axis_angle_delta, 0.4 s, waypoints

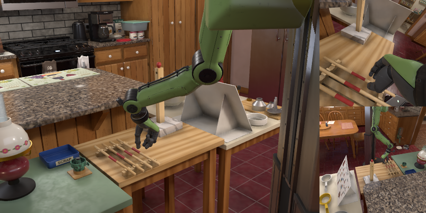R 344 -461 65, 27 0 -96, -70 -69 -20, 18, tips 15 30 125, 23 63 125, 6 63 125, -10 40 66. Base. Camera 166 660 602, 9 -94 -32, -100 -8 -3

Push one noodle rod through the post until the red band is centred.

position: -0.2 -0.2 -3.7; rotation: 0.64 -0.76 -0.13 2.5; gripper: 1.8; thumb: 0.0 0.0 0.0; index: 0.0 0.0 0.0; middle: 0.0 0.0 0.0; ring: 0.0 0.0 0.1
base: 0.0 0.0 0.0
